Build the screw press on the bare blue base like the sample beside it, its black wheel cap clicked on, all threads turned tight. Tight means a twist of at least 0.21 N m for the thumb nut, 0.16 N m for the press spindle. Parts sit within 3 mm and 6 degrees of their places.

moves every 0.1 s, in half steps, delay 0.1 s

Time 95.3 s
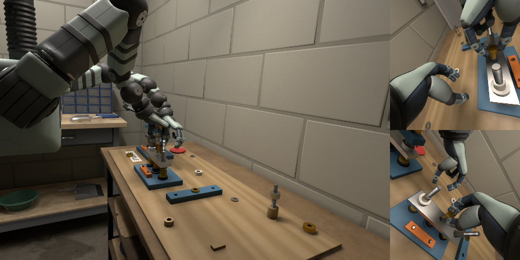C512 R470555456500600500588500548012t513526605i521551605m505551605r492536547e458461398 L478563480490597477408500540041t513488605i520434605m505433605r491466556e399496524

R499510496
R499512496
R497512497
R497508497
R499504496
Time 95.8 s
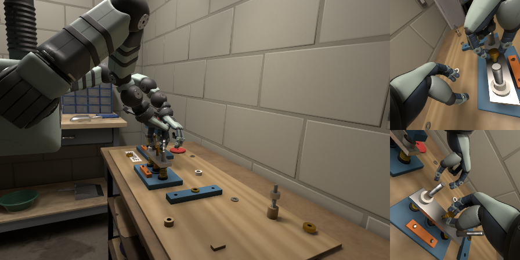C512 R470558456500600499588500548012t513526605i521551605m505551605r492536547e459462400 L478563480490597477408500540041t513488605i520434605m505433605r491466556e399496524

hold
hold
hold
R499506498
R499516498
R499520496
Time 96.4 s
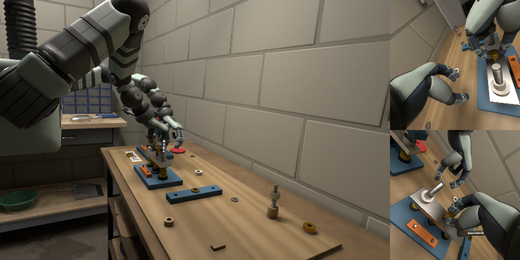C512 R470559456500600499588500548012t513526605i521551605m505551605r492536547e459463400 L478563480490597477408500540041t513488605i520434605m505433605r491466556e399496524

R499518496
R497512497
R499506498
hold
hold
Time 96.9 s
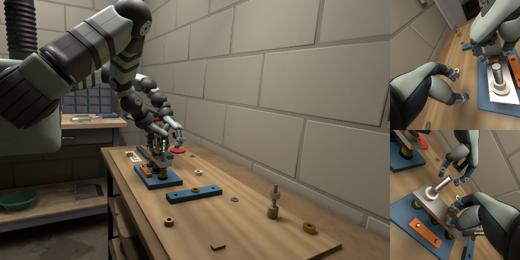C512 R470563456500600499588500548012t513526605i521551605m505551605r492536547e460465403 L478563480490597477408500540041t513488605i520434605m505433605r491466556e399496524

hold
Rt502510497i498495498m500497499
Rt501503499i499498499m500499499
R497498497t500499500i501500500m500501500
R497496497i501500500
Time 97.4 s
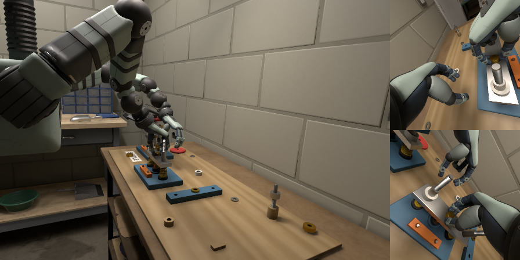C512 R470563456500600499588500548014t513525605i520551605m505552605r492536547e460465403 L478563480490597477408500540041t513488605i520434605m505433605r491466556e399496524

R499496498t500499500i500501500m500501500
R499494498m500501500
R499484498t500497500i499503500m500503500
R501476497t500494500i500507500m500506500r500499502
R515470501500492500500t500493500i500509500m500508500r500499504
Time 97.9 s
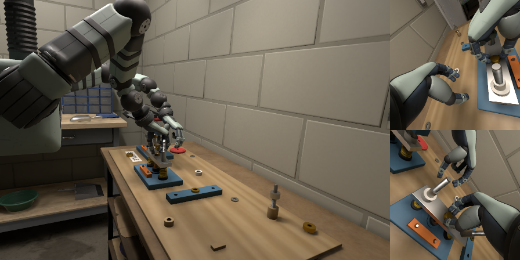C512 R470561456500600499588500548019t513522605i520554605m505555605r492536547e459464402 L478563480490597477408500540041t513488605i520434605m505433605r491466556e399496524

R532470506500484500500t500501500i500501500m500501500r500499504
R555480514500474500500t500500499i499501500m500501500r500499505
R573494516500464500500t500497500i499503500m500503500r500499504e558526447
R585508516502456499500t500492500i500508500m500508500r500500503
R590520510502450499500t500490500i500510500m500510500r500500502
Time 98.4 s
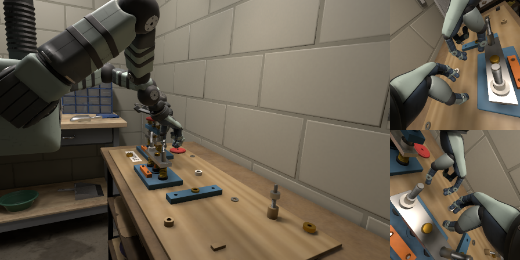C512 R483556459500600499575501566031t513518605i520561606m506561605r492534554e466464392 L478563480490597477408500540041t513488605i520434605m505433605r491466556e399496524

R580526493502446499500t500490500i500510500m500510500
R560528470502442499500 L499500496
R539530445502438499500 L506504494500502500500
R526532426501436497500 L519510487498504501500
R519532416499434498500 L540522481498506501500
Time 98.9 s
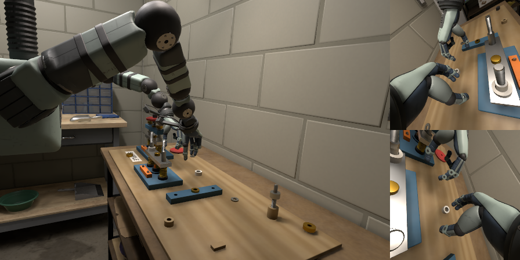C512 R499564453500600500533500594053t513507605i520572606m506572605r492534555e480475374 L480564479489597477409500541041t513488605i520434605m505433605r491466556e399496524

R514532413500434500500e517536431 L559534474498508501500
R514532413500434500500 L576544469497510503500
R516532413500436500500 L586548466495512504500
R512530422500442500500 L579544466496510501500
R508524434500450500500 L567538472496508501500
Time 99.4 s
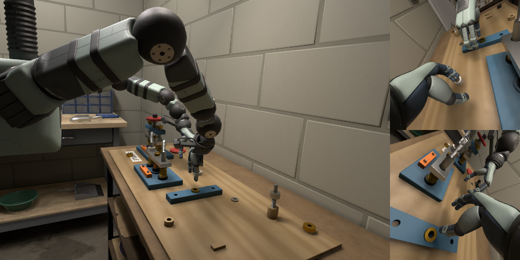C512 R504573428500600501471499596053t513506605i520572606m506572605r492534555e483484356 L500575471484595475413499550041t513488605i520434605m505433605r491466556e421505508

R504516454500464500500 L546526481497506499500
R501508470500478500500 L528516489499504498500
R498504486500488500500 L511506496
hold
L496498501500500500500
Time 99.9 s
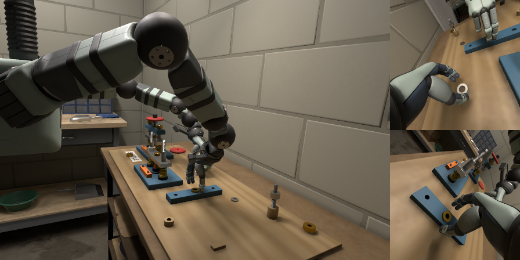C512 R505576421500600502453498588053t513506605i520572606m506572605r492534555e484485356 L508579467483595474415499553041t513488605i520434605m505433605r491466556e429510498

hold
R498498501
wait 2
R496498501 L495498504
R495498504 L493498504
hold
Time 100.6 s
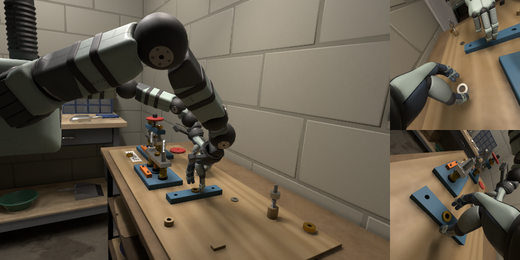C512 R505576421500600502453499588053t513506605i520572606m506572605r492534555e484485356 L508579468483595474415499553041t513488605i520434605m505433605r491466556e428510499

hold
hold
L498512501
L498524501t500498500i499502500m500502500
L497526499t500495500i499505500m500505500
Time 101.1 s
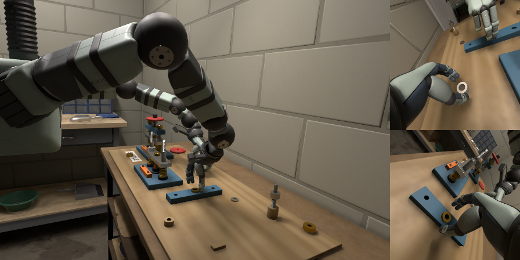C512 R505576422500600502453499588053t513506605i520572606m506572605r492534555e484485356 L507581468483595474415499553041t513488605i520434605m505433605r491466556e429510498

L496518499497500499500t500495500i500505500m500505500
L496508501t500495500i500505500m500505500
Lt500495500i500505500m500505500
Lt500496500i500505500m500506500
Lt500496500i500506500m500506500
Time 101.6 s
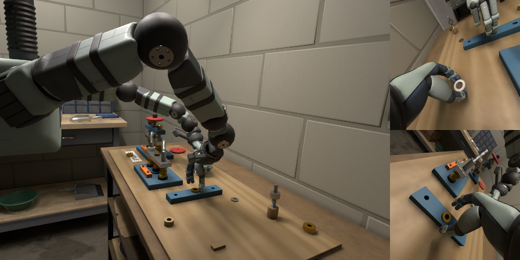C512 R505576421500600502453499588053t513506605i520572606m506572605r492534555e484485356 L508584468484595473415500553026t513480605i520442605m506440606r491466556e429513498

Lt500495500i500506500m500506500
Lt500500499i500501500m499506500
L494500500m499507499
L494492500t500501500m499507499
L494482502t500496500i500503499m500502499
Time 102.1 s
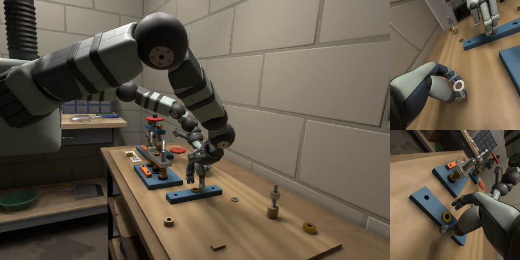C512 R505576421500600502453499588053t513506605i520572606m506572605r492534555e484485356 L508584468484595473415500553023t513481604i520444606m505445606r491466556e429513498

L496472501t500490499i499506499m500501499r500500499
L496472499r500500497
L496482499t500493498i500503499
Lt501493498i500504499m500504498
L498496501t501492498m500505498r500500498
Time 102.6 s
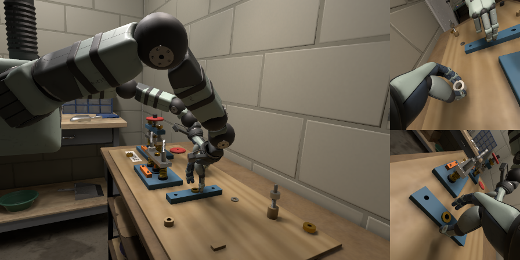C512 R505576422500600502453499588053t513506605i520572606m506572605r492534555e484485356 L507579468483595473415500553021t512479605i520446605m505444606r491466553e428510499

Lt501491498r500500498
Li499504499r500500498
Lr500500498
L493494498r500499498
L492484496
L484470490
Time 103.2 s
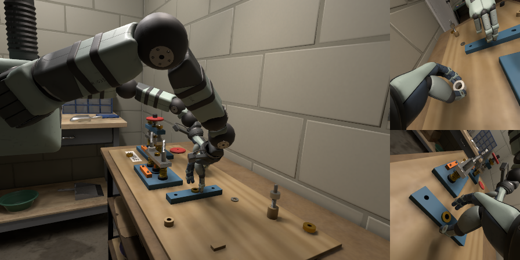C512 R505576422500600502453499588053t513506605i520572606m506572605r492534555e484485356 L507579468483595473415500553020t512479604i520446605m505445606r491466550e428509499

L473456482r500499498e483476520
L462442473e476470529
L452432463e470460531
L445428455t501489497i499505498r500499499
L442430452t501488497i499506498m500505498
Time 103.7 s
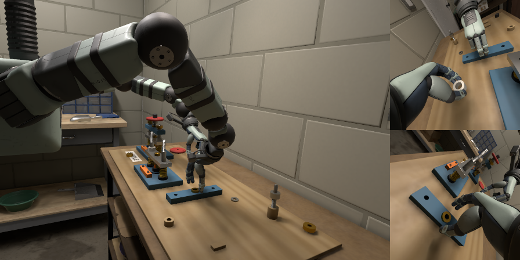C512 R505576422500600502453499588053t513506605i520572606m506572605r492534555e484485356 L499565461484595473415500552020t512479604i520446605m505445606r491464547e421499507

L442428452
R498500501 L443430454
L441434454
L443438455
L451450459
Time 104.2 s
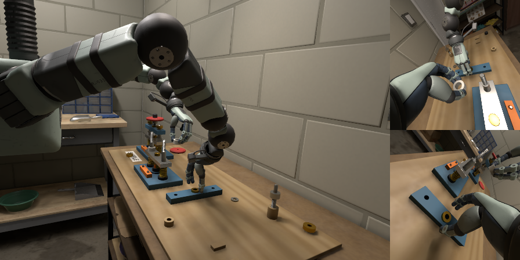C512 R505576422500600502453499588053t513506605i520572606m506572605r492534555e484485356 L486549450484595473415500552020t512478604i520447605m505445605r491464547e414490511

L462470468e490490503
L474490479
L484504490
L492508496
hold
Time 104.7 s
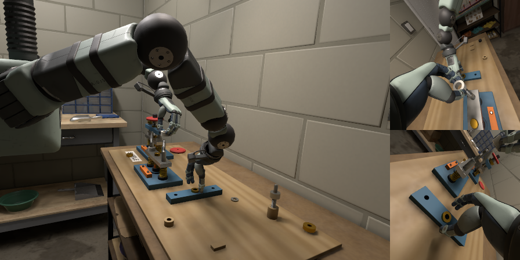C512 R505576422500600502453499588053t513506605i520572606m506572605r492534555e484485356 L477542443484595474415500552020t512478604i520447605m505445605r491464547e411486512

hold
hold
L496502499499500498500
L495510497499500496500
L495524497499500496500
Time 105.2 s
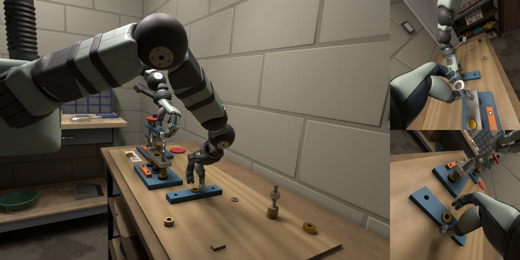C512 R505576422500600502453499588053t513506605i520572606m506572605r492534555e484485356 L477544442484595473415501552020t512478604i520447605m505445605r491464547e411487512

L496538499
L497546499
L498544501499500498500
L498534501
L498522501
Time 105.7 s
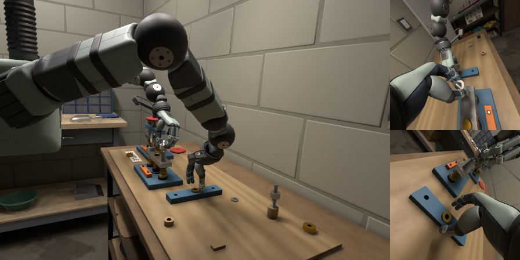C512 R505576422500600502453499588053t513506605i520572606m506572605r492534555e484485356 L477554442486595472415502552020t512478604i520447605m505445605r491464547e412492513

L496514499
L496508499
hold
L498500501
hold
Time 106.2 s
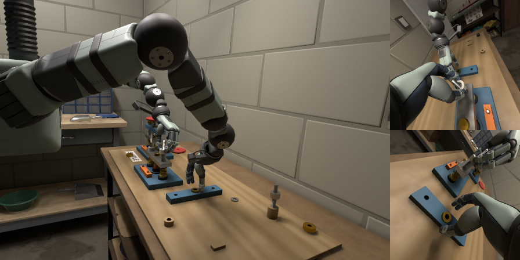C512 R505576422500600502453499588053t513506605i520572606m506572605r492534555e484485356 L477557442486595473415503552020t512478604i520447605m505445605r491464547e413494514

hold
L497510499
L497522499
L498530501
L496528501
L496520501
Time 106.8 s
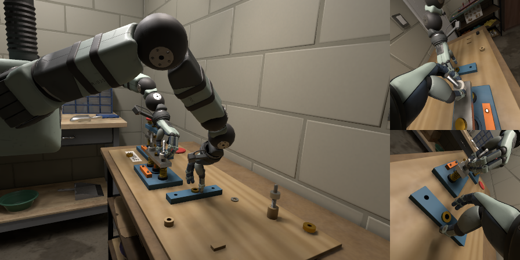C512 R505576422500600502453499588053t513506605i520572606m506572605r492534555e484485356 L477562442486595473415503553020t512478604i520447605m505445605r491464547e414496514

L496510501
L498504501
Le503512501
hold
hold
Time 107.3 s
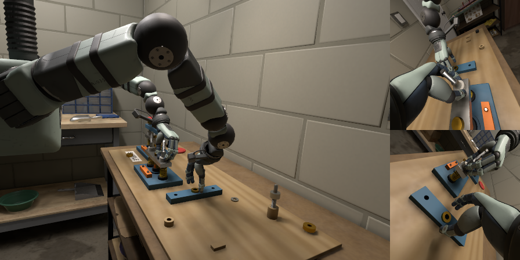C512 R505576422500600502453499588053t513506605i520572606m506572605r492534555e484485356 L477564442486595472415503553020t512478604i520447605m505445605r491464547e414499514

R498514501497500499500 L498498501t501491498i499505499m500503499
R497530499t500501500i500499500m500498500 Lt500497500i500502500m500501500
R497530499t500505500i500496500m500495500 L497496499t500501500i500499500m500499500
R498520501
R496510501i500496500m500495500 L496496499t500501500i500499500
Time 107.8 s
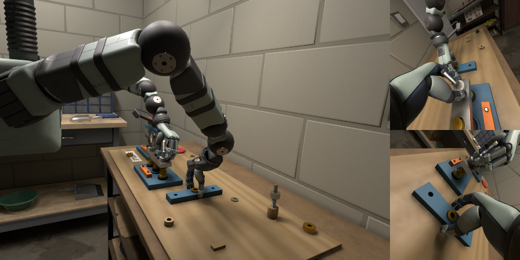C512 R505582422500600500453500588048t513509605i520570606m506569605r492534555e485488358 L477564442486595472415503552023t512480605i520445605m506444606r491464547e414499514

Rt500504500i500496500m500495500 L496494501i500499500m500499500
Rt500504500i500495500m500495500 L500492506500498500500t500503500i500497500m500497500
Rt500504500i500495500m500495500 L506490513t500506500i500492500m500493500r500501502
Rt500504500i500494500m500499500 L515488527502494499500t500508500i500490500m500491500r500502505
Rt500499500i500494500 L524488542504490499500t501505500r500502505
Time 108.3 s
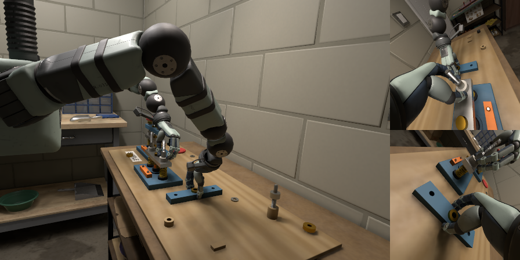C512 R505582422500600500453500588038t513513605i520564606m506563606r492534555e485489358 L478562443486595472414502551032t512484605i520440605m506439606r491464548e414498514

Rt501513498i499494499m500493498r500500499 L535492554504486499500r500501505
Rt502527493i499488497m499486496r500500498 L539498561503486497500r500501504
Rt503538486i498483494m499483493r500500497 L535504556503486497500
Ri498483495 L525508544504488499500
Rt504537486i498481495m499481494r500500498 L515512527r500500501
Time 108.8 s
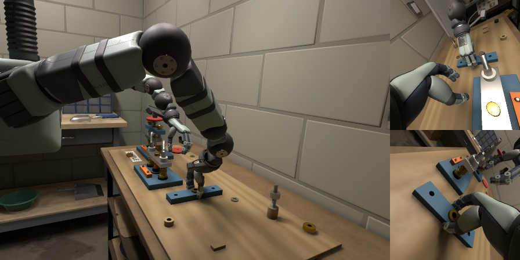C512 R505583422500600500453500588034t513515605i519562605m505562605r492534553e485489358 L488562458491596474408502540041t513488605i520434605m506433606r491467555e412497515

Rr500500498 L506514513502498499500
Rm500481493r500500498
L498502501
Ri498480494r500500498
hold
hold
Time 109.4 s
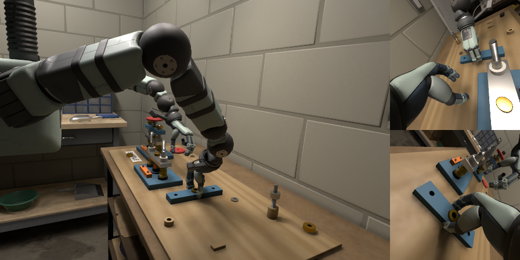C512 R505583422500600501453500588034t513515605i519562605m506562605r492534549e485489358 L489564460492596475408502539041t513488605i520434605m506433606r491467555e413498515

Rt503537486r500501498 Lt500502501i499496501m499504498
Lt500509501i497489501m499518489
Lt499517500i495482500m499528473
Lt500519498i495482498m500523465
Rr499501499 Li495489497m501512473
Lm501501486
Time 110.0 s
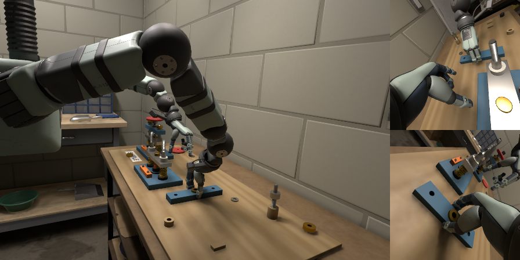C512 R505583422500600500453500588034t513515605i519562605m506562605r492535547e485489358 L489564460491596475408502539053t512504605i516416606m504461579r491466555e413498515

Lt500503499m500501493
Lm500500496
Lt500498501i500502501
Lt500495501i500504501
L496496501
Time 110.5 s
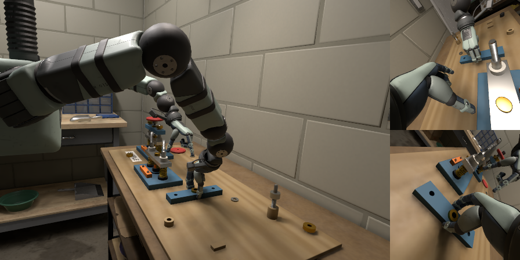C512 R505583422500600500453500588034t513515605i519562605m506562605r491536546e485489358 L489564460491596475408502539060t512510603i513412604m505463563r491466555e413498515

hold
hold
hold
R498494501
R498490501
R498482501
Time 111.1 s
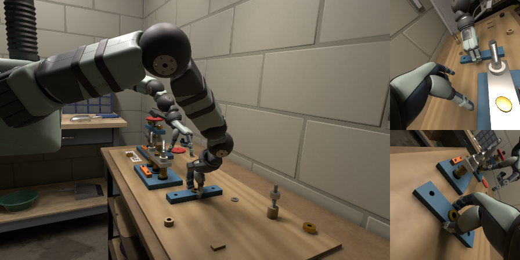C512 R505582422500600500453500588034t513515605i519562605m506562605r491536546e485488358 L489564460491596475408502539053t513505604i513415605m505463563r491466555e412497515

R498472501 L497498499
R498468501 Lt500501500
R496470499
R496474499
hold
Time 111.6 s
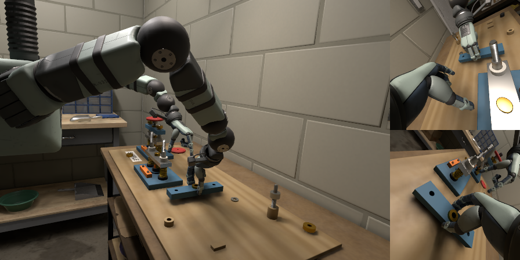C512 R505578421500600500453500588034t513515605i519562605m506562605r491536546e484486357 L489564460491596475408502539053t513505605i513415605m505463563r491466555e412497515

hold
hold
R495486504500502500500 L497500509502492499500
R493476504500504500500 L498504520502484499500t500498500i500504500
R490462508500508500500 L500506538504472499500t500496498i500507495
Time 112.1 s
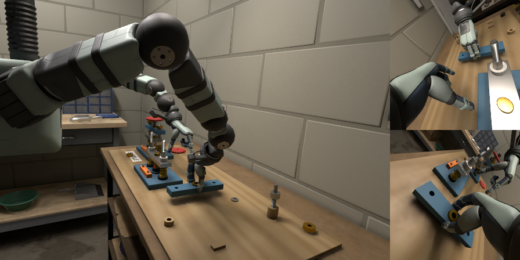C512 R505576422500600500454500589034t513515605i519562605m506562605r491536546e483484357 L490564461492597475407502536053t513506605i513416605m505463563r491466555e412497516

R486450509499512498500 L500510552506462498500t500492494i500510491e487510513
R483436512499516498500 L505514566508450499500t500490489i500509488e487512513
R482426514500518500500 L505518574508444499500t500490488i500509491e494506506
R481414519502522499500 L506518576511442501500t501490491i501509495e500500500
R478408518500524500500e473466475 L509518577511440501500t500492495i500504498
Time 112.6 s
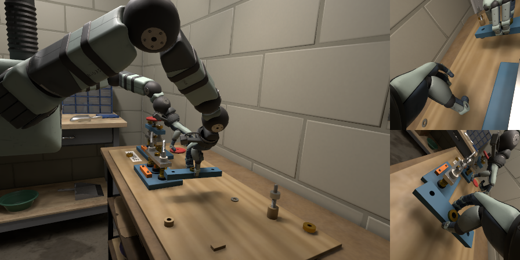C512 R502564424500600500464500593034t513515605i519562605m506562605r491536546e480478353 L492567475501598479400501501034t513493595i513430593m505463563r491466555e409498518

R477404518500524500500e472466478 L509518577509440503500t500497498i500503499
R477404518500524500500e470464485 L509518577508440504500t500498500i500501500
R477410520500526500500e470464491 L509516577508440506500t500496500i501505499m500500499r500500499
R475418521500526500500e471466495 L509518577508440506500t500500501i500501500r501500500
R473432521502528499500e473470501 L510518577508440506500t500500499i500502500
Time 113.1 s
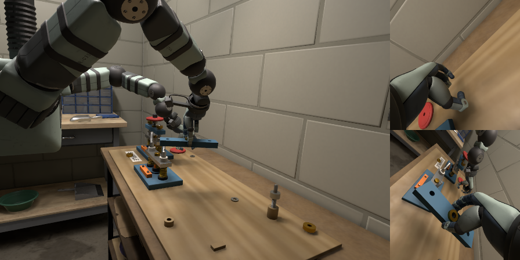C512 R497542429500600500486500599034t513515605i519562605m506561605r491536546e471468346 L495573496506599490414500449023t513485591i514437591m505463563r491466555e413499515

R472446524502530499500 L510518577506440506500t501493498i501507498m500500498r500500499
R470464525500532500500 L510518577507442508500t500499500i500499501m500500501r499500500
R469478527500534500500t502537486i499481495 L509520573505444509500m500500501
R469494527500538500500 L506524563504452507500r500500501
R468502530500538500500 L504524549504462505500i500498500
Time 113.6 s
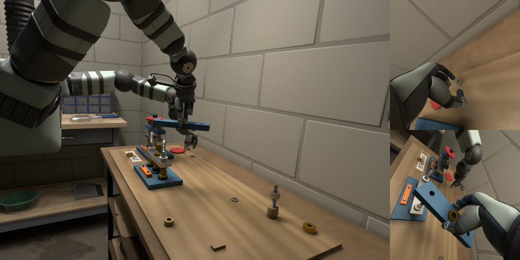C512 R490531435500600500514500599034t513515605i520562605m506562605r491536546e465461347 L499578517502600498453499412019t513483590i514438591m505463562r491467555e426504502

R466506530500538500500 L502520531503476501500
R465506528500538500500 L499514515500488500500
R463506529500538500500 L494506508
R464506531500540500500
R466508530500540500500t505537485
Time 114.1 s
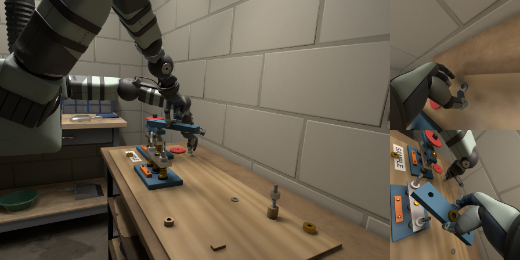C512 R482534443500600500547500588034t511515605i521561606m506562606r491536546e461454359 L500583524500600499471499404021t513484591i514437592m505463562r492466555e432511492

R468508530500540500500 L496498499
R467508528500538500500
R469508527500538500500
R470508525500536500500 L495498497
R473506521500532500500
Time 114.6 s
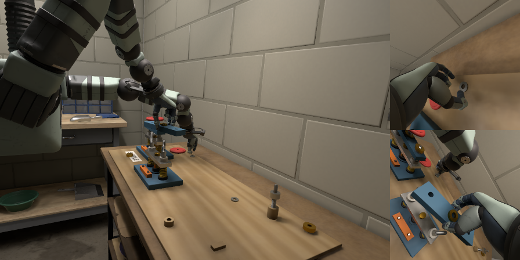C512 R474538451500600500575500566033t512515605i521561606m506562606r491536546e452449379 L500583524500600500471500404021t513484591i514437592m505463562r492466555e432511492

R478506516500524500500t506537486
R483504512500520500500
R488502508502514499500
R492500502500508500500
R496498499
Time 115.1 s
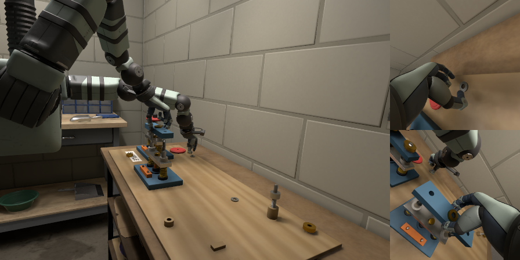C512 R470541456500600500587500549034t514515605i521561606m506562606r491536546e445449391 L500583525500600500471500404021t513484591i514437592m505463562r492466555e432512492

hold
hold
hold
hold
hold
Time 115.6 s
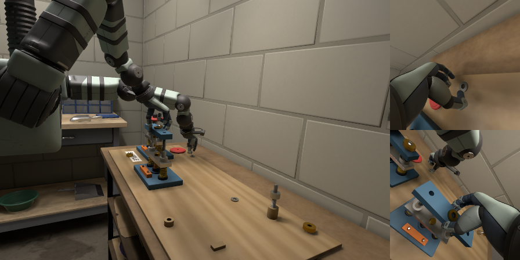C512 R469542456500600500588500548034t514515605i521561606m506562606r491536546e445449392 L500583524500600500471500404021t513484591i514437592m505463562r492466555e432512492

R499492496 L494496496
hold
hold
hold
R497496497499502498500
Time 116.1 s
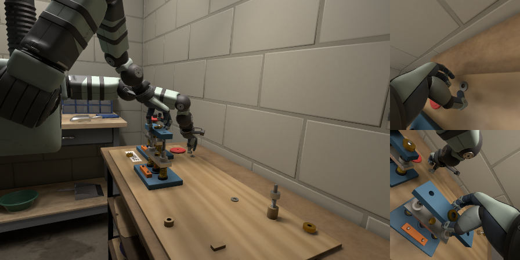C512 R470542456500600500588500548034t514515605i521561606m506562606r491536546e445449392 L500583524500600500471500404021t513484591i514437592m505463562r492466555e432511492

R497500497
R497504497499502498500
R499506496499502498500
R499504496
R497502499
